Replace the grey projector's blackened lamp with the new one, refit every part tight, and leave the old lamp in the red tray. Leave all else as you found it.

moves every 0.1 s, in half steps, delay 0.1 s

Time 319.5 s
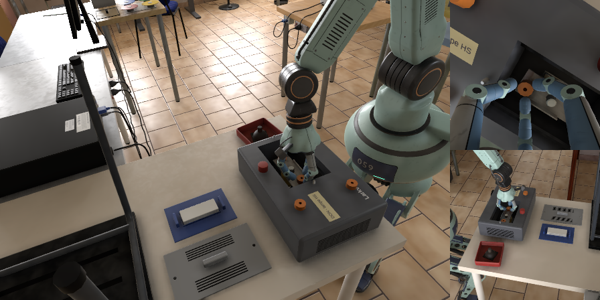C540 R539645390507598481466520592028t500478647i519511646m481511647e589518421

R497506497500384500500
R499508497501394498500t500505500i497498501m504498500
R499508497501414498500
R499506497500440500500t500505500i496498500m504498500
R501502498500468500500t500501500i495497500m505497500
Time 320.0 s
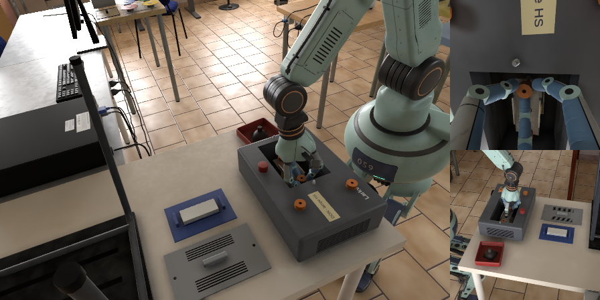C540 R538646390521598498403521515023t500481647i517510647m483510647e582522416

Ri495497500m500500499
R499502502500508500500t500504498i497498498m504498498
R499502502500520500500t500509496i493495495m509495495
R501500503500548500500t500512495i488493493m513493494
R501500503499576502500t500510496i489494494m511493495
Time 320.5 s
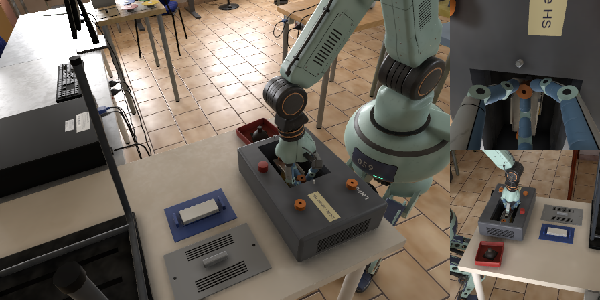C540 R538647390521598497404521517020t500482647i515509646m485509646e581523416

R501500503499596502500i491495496m508493496
R501498503500608500500i490495495m508493495
R503500503500614500500t500510495i489494494m510492494
R503500503500618500500t500511495i488493493m511491493
R504498501500616500500t500512495i487492493m512491493
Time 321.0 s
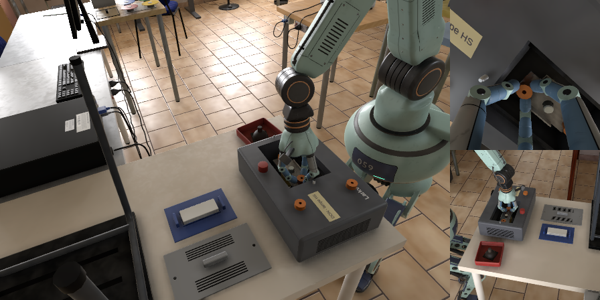C540 R539647390508598482460520590019t500482647i515509646m485509646e586519420

R504498501500614500500
R504498499499610502500
R504498499499600502500m511490494
R503498499498578499500
R501498498498556499500t500509496i491494495m508493495
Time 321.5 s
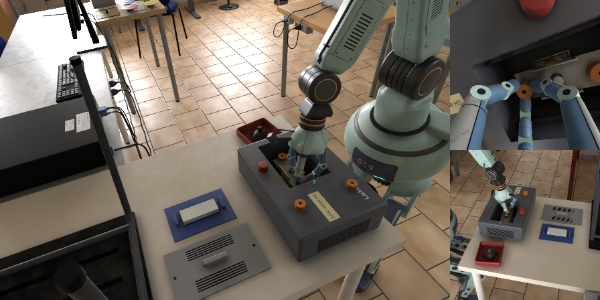C540 R539647390488598483554520581019t500482647i515509646m485509646e595516422

R500498500500526500500t500503499i497498499m503498499
R500498500500494500500t500499500i501500500m499501500
R499498502500460500500t500497500i503501500m498502500
R497496501500434500500t500496500i504502500m497502500
R497492501501410498500
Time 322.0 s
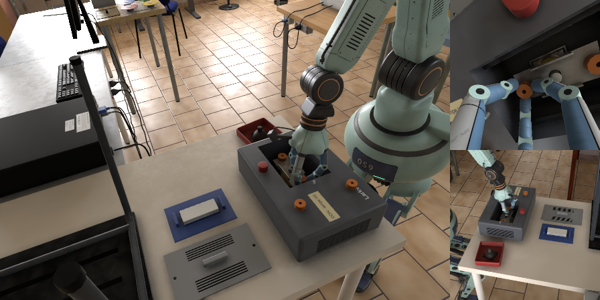C540 R539646390489598483552521583023t500480647i516510646m483511646e595516422

R497492501500392500500t500497500i502501500
R496494499500384500500m499500500
R494498498500384500500i501500500m499500500
R494500498500386500500t500500499m499500500
R497502497500384500500m499500500
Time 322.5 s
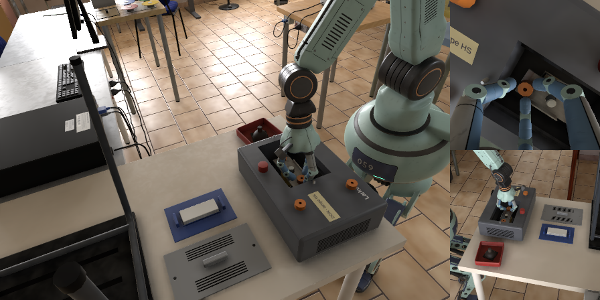C540 R538645390509598482455520587029t500476647i519511647m481512647e589518421

R499506497500386500500
R499508497500392500500t500505500i496498500m504497500
R499508497500416500500t500504500
R499506497500442500500t500504500i496498500
R501504498500468500500t500502500i495497500m505497500
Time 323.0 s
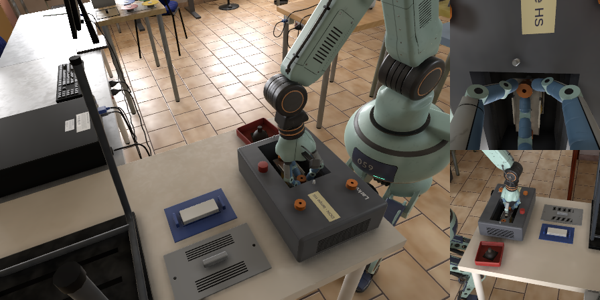C540 R538646390520598497403521515023t500480646i517510647m483510647e582522416

Rt500499500m500500499
R500500500500506500500t500502499i497498498m504498498
R500500500500520500500t500506497i493496495m509495495
R501500503500548500500t500510496i488493493m513493493
R501500503500576500500t500508497i491495495m510494495
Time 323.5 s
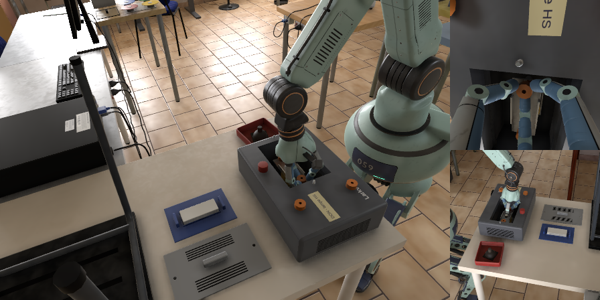C540 R538646390520598497404521517020t500481646i515508646m484509646e581523416

R501500503500596500500
R503500503500612500500i490495495m510493495
R504500501500616500500t500508497i489495495m511492495
R504498501500616500500t500509496i487494494m512491494
R504500501500616500500t500510496m513491493
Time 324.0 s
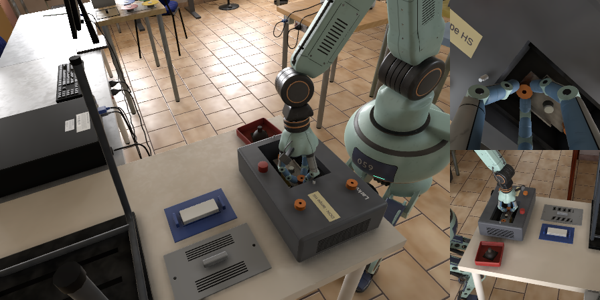C540 R539647390509598482460520590019t500482646i515508646m485509646e586519420

R504500501500616500500i487493493
R504500499500608500500
R503500499500598500500
R503500499500580500500
R501500498500558500500
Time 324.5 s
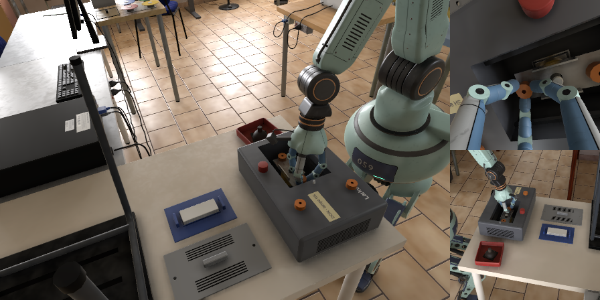C540 R539647390489598483555520581019t500482646i514508646m485509646e594516422

R501500498500530500500t500508496i490495495m512493494
R500500500500510500500t500507497i492496496m510494495
hold
Rm509493495
Rt500505498i494497498m507495497
R500500500500494500500t500502499i498499499m502498499
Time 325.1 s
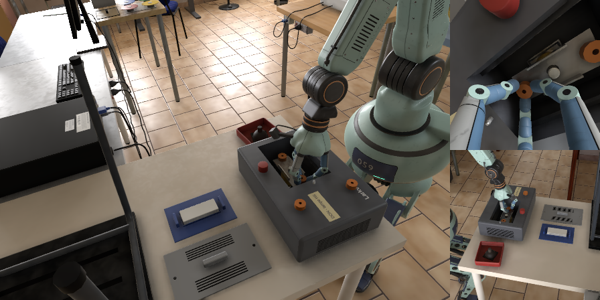C540 R539647390485598486570520569019t500481646i514509646m485509646e596516422

R498500499500484500500t500499500i501500500m499501500
R497498501500460500500t500497500i503501500m497502500
R497494501500432500500t500496500i503501500
R497492501500408500500t500497500
R496492501500392500500t500499500
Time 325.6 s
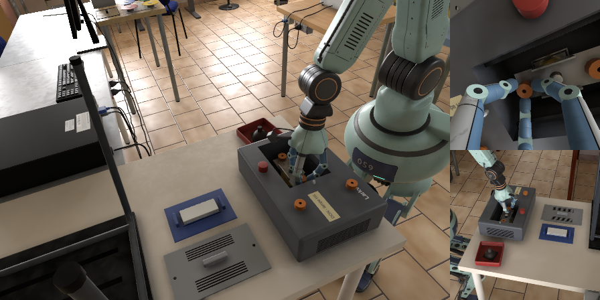C540 R539646390490598482546520587025t500479646i517510646m482511647e595516422

R496496499500386500500i502501500m499501500
R496498499500384500500
R496500499500384500500
R497502497500384500500m499500500
R497506497500386500500t500499500
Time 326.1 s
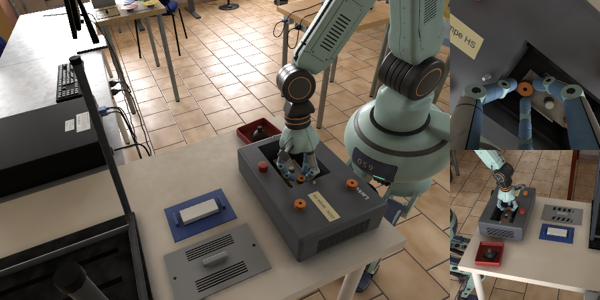C540 R538645390511598483446520582029t500478646i519511646m481512647e587519420

R499508497500392500500t500504500i496498500m504497500
R499508497500412500500
R499506497500442500500i496498500
R501504498500470500500t500499500i496498500m505497500
Rt500499500i496498500m501500500
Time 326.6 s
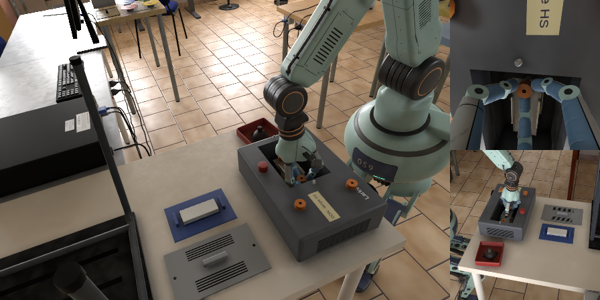C540 R538646390520598498403521510022t500480647i516509647m483509647e581523416

R500500500500506500500t500502499i498499499m503499498
R500500500500520500500t500507497i493496496m509496495
R501500503500548500500t500509497i491494495m512494494
R501500503500576500500t500507498i492496496m509495496
R501500503500598500500t500507497i490496495m510494495
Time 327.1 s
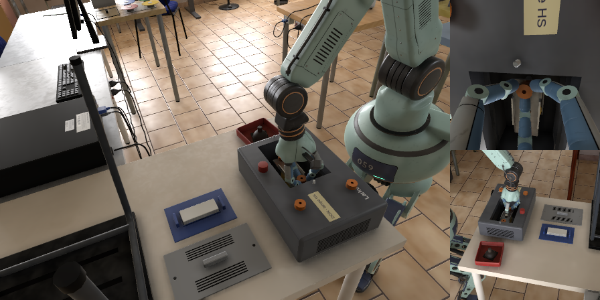C540 R538647390520598496405520524020t500481646i515508646m484509646e582522416

R501500503500610500500t500508497i489496495m510493495
R503500503500614500500t500509496i488495494m511492494
R503500503500614500500t500510496i487494493m513491493
R504500501500616500500i486494493
R504500501500616500500
